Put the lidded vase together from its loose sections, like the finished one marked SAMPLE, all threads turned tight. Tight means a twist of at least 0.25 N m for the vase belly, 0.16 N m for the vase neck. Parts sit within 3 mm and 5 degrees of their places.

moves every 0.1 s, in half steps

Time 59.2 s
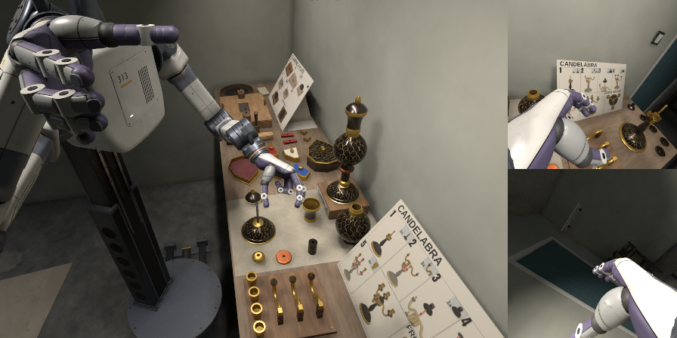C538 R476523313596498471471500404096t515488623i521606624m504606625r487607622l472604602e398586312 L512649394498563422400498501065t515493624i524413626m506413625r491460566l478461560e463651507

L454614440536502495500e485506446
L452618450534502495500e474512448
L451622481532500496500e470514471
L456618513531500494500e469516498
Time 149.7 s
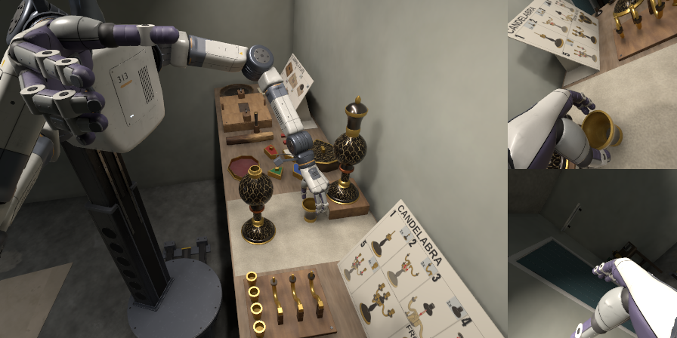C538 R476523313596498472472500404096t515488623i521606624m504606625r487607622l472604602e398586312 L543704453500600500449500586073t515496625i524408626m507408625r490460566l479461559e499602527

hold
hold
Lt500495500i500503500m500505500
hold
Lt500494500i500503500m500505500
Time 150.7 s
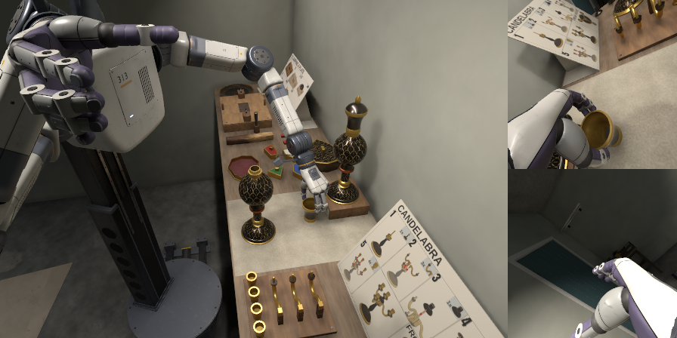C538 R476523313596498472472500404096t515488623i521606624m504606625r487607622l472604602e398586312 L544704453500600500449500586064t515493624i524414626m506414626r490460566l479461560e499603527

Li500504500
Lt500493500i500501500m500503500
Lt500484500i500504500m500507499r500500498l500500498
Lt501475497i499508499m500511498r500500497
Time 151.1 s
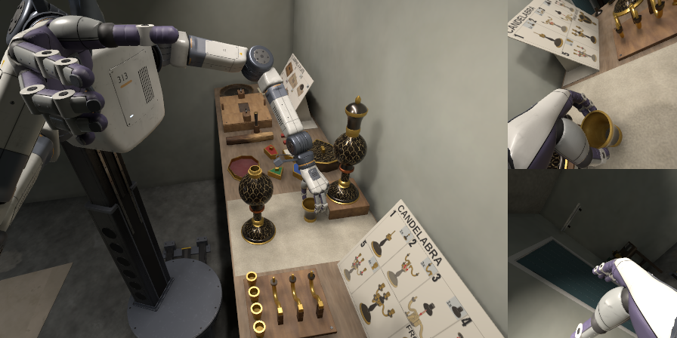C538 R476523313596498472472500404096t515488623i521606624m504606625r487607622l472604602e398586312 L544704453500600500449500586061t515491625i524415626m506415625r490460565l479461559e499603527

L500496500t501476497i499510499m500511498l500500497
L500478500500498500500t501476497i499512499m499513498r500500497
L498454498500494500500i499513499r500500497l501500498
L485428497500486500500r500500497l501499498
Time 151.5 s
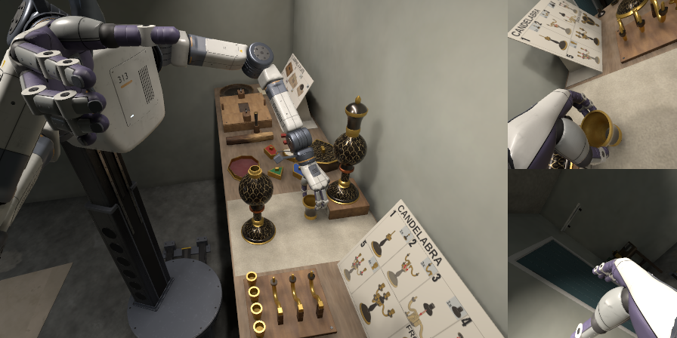C538 R476523313596498472472500404096t515488623i521606624m504606625r487607622l472604602e398586312 L543699453500600500447500585060t515490625i524416625m506415625r490460561l479461556e499601529

L473412495500478500500i499512499r500500497l500499498
L464396491500470500500
L455384488500460500500r500499497l500500498
L448378486500452500500e488480535
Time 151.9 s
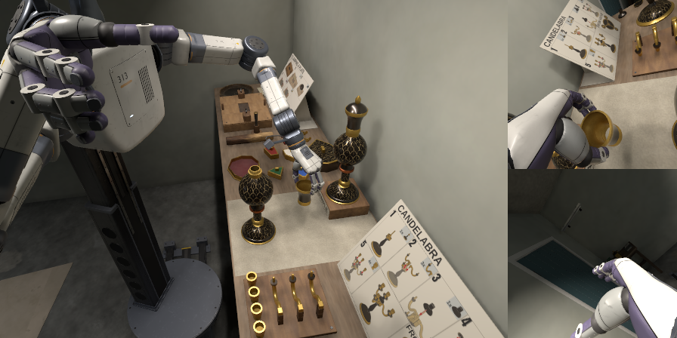C538 R476523313596498472472500404096t515488623i521606624m504606625r487607622l472604602e398586312 L537681451500600500432500573060t515490625i524416625m506416625r491460559l479460554e496598541

L444376484500446500500l500499498e498474519
L440376483500444500500e508472498
L435376482500444502500r499499499l500499499e517470480
L431380483500444502500e525468460
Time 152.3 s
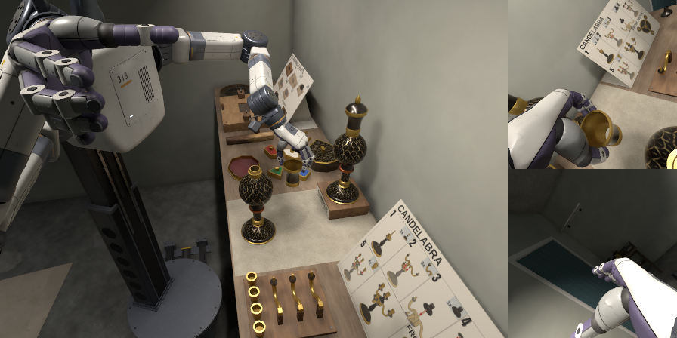C538 R476523313596498472472500404096t515488623i521606624m504606625r487607622l472604602e398586312 L524653448501600499408501539059t515490625i524416625m506416625r490459557l478459552e496593542

L429384481500446502500e530468443
L429392479502450502500m501513497r500498499l500500499e533466430
L428404477502458502500e532468422
L430426477502466502500e529458421
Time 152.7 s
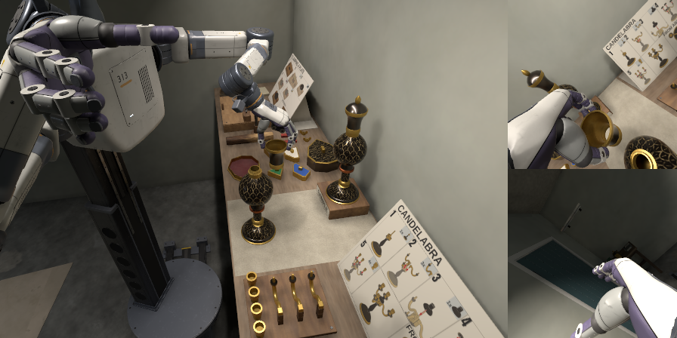C538 R476523313596498471471500404096t515488623i521606624m504606625r487607622l472604602e398585312 L510632444501600499400501507059t515490625i524416625m507416625r490457556l478459551e502587530

Re502502500 L436448476503476504500e522446426
L449472479503484504500e516444438
L462492483502490502500e511460453
L476504490e504480471
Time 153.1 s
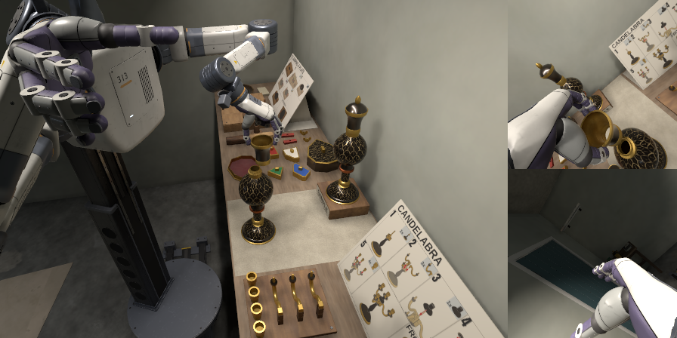C538 R476523313596498471472500404096t515488623i521606624m504606625r487607622l472604602e398586312 L501627441501600500400501496059t515490625i524416625m507416625r490457556l478459551e505578518

L489502496500498502500e502492487
Le499496496
hold
hold
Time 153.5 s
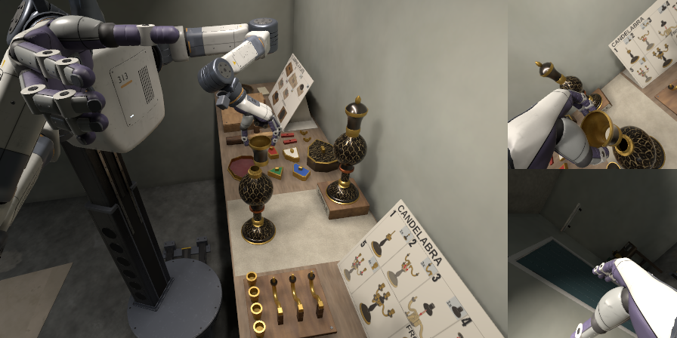C538 R476523313596498472472500404096t515488623i521606624m504606625r487607622l472604602e398586312 L500628441500600500400500495059t515490625i524416625m507416625r490457556l478459551e505576517

L487506496e499488486
Re498496500 L474510493e502476479
L472514491e501476473
L480516494e500484478
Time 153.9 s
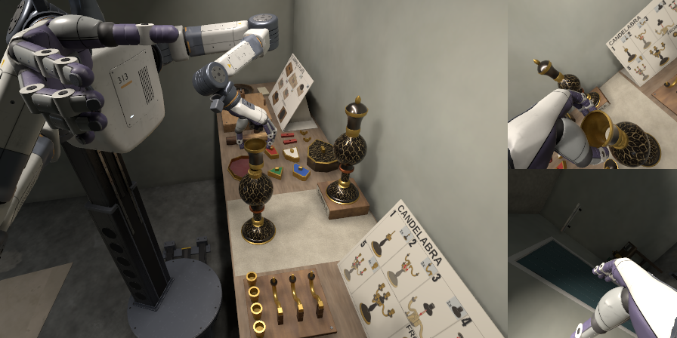C538 R476523313596498472472500404096t515488623i521606624m504606625r487607622l472604602e398586312 L496630439500600500400500496059t515490625i524416625m507416625r490457556l478459551e506573514

L489518498e499488486
L498514500e498488490
L500514502e499494496
L500512500
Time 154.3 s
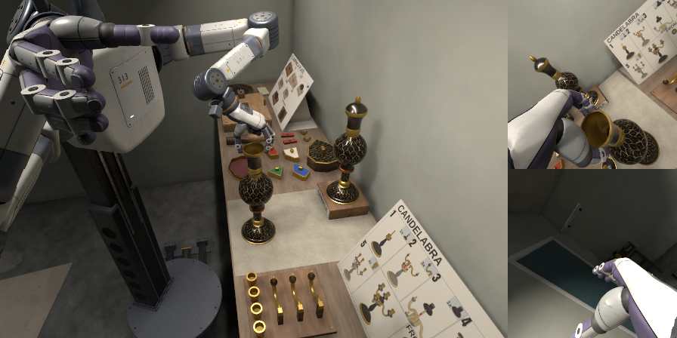C538 R476523313596498472472500404096t515488623i521606624m504606625r487607622l472604602e398586312 L495633439500600500400500496060t515490625i524416625m507416625r490457556l478459551e506571512

hold
hold
hold
hold
L498502502500530500500t502478497i498511499m499511498
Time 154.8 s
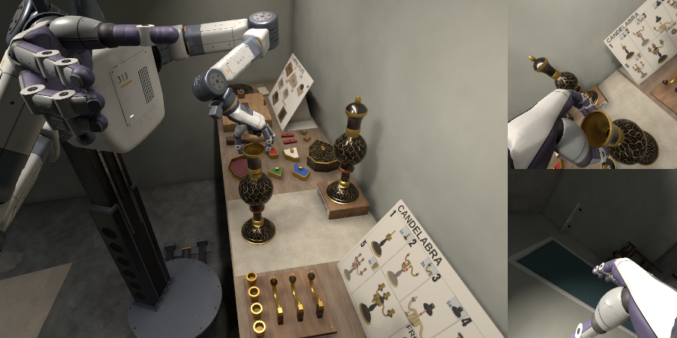C538 R476523313596498472472500404096t515488623i521606624m504606625r487607622l472604602e398585312 L495633439500600500400500497059t515490625i524416625m507416625r490457556l478459551e506571512

L498504502500562500500t501480498i499510500
L498504502500588500500t501482498i499509500m500510499e481488591
L498504502500600500500
L498504502500606500500t500483499m500509499e468492606
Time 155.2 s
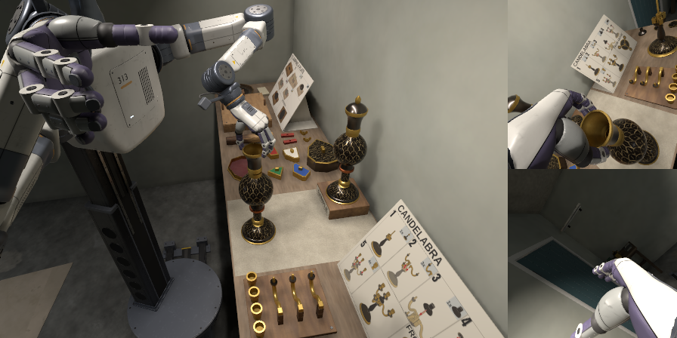C538 R476523313596498472472500404096t515488623i521606624m504606625r487607622l472604602e398586312 L495633439500600500415500553060t516490624i523415626m506415625r490457556l478459551e503569527

Re498496500 L498504502500606500500t500484499i499509500
L498504502500598500500
L498504502498592500500t500485499e473472550
L501504504498584502500
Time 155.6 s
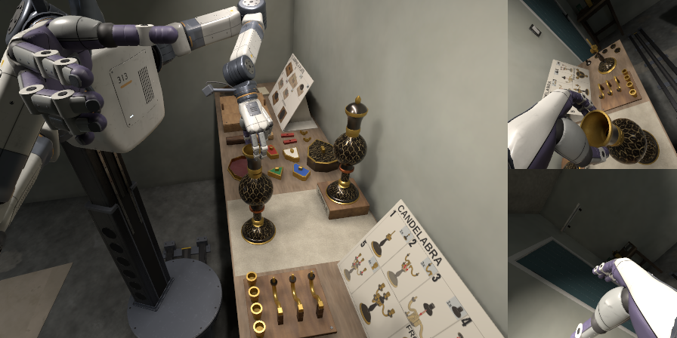C538 R476523313596498472472500404096t515488623i521606624m504606625r487607622l472604602e398586312 L495633439500600500466500594060t515490625i523415626m506415625r490457556l478459551e497566542

L501504504498576502500
L500504502500572500500
L500504502500572500500m501509499e506506491
L500504502500574500500
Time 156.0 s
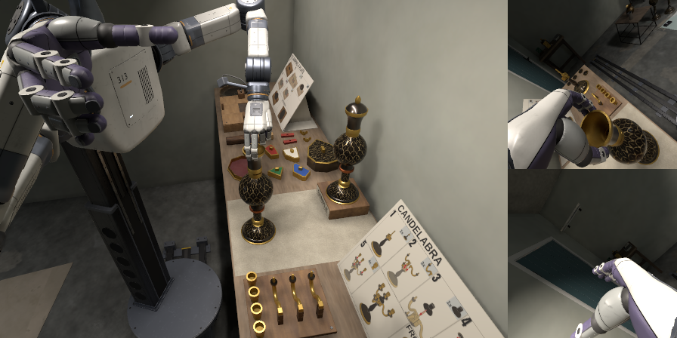C538 R476523313596498472472500404096t515488623i521606624m504606625r487607622l472604602e398586312 L495633439501600500514500599060t516490625i523415626m506415625r490457556l478459551e496564542

L500504502500574502500
L500504502500582502500e520542468
L502504502500594502500
L502504502500604500500e529532429
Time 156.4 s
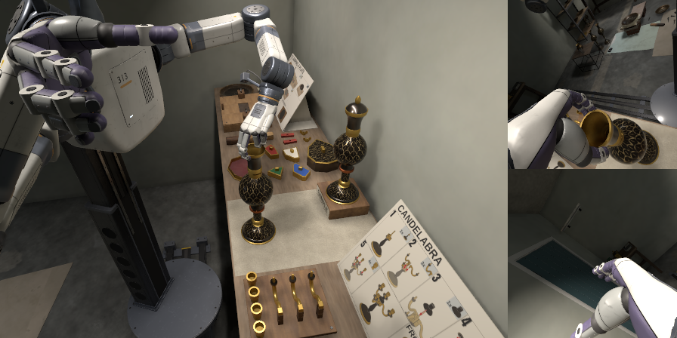C538 R476523313596498471471500404096t515488623i521606624m504606625r487607622l472604602e398586312 L495634439500600500566500575060t515490625i523415626m506415625r490457556l478459551e500571536

L500504502500606500500
L500504502500608500500e525514410
L502504502500608502500
L502504502502608502500e517506399
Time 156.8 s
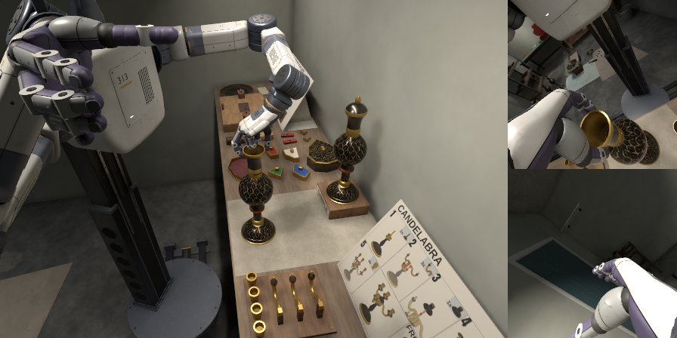C538 R476523313596498471471500404096t515488623i521606624m504606625r487607622l472604602e398586312 L495634439500600499598500521060t515490625i523415626m506415625r490457556l478459551e505575520

L500504500502606500500
L500504500502608500500e505494409
L500504500500608500500e500488418
L502504500500600500500i500507500e496462425
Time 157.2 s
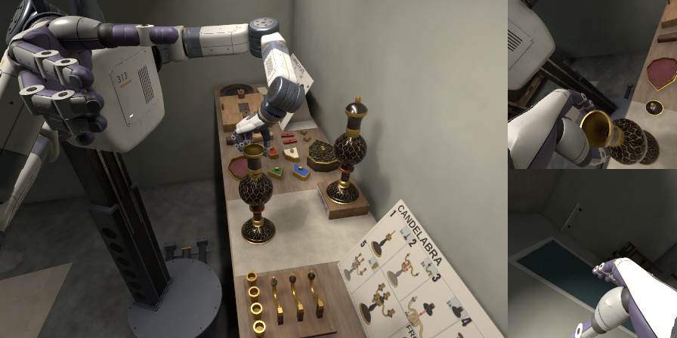C538 R476523313596498471471500404096t515488623i521606624m504606625r487607622l472604602e398585312 L495634439500600499583500444060t515491625i523416626m506416625r490457556l478459551e506574502

L500504500502586500500e491446434
L500504500502560500500e491454455
L500504502502532500500
L502504502
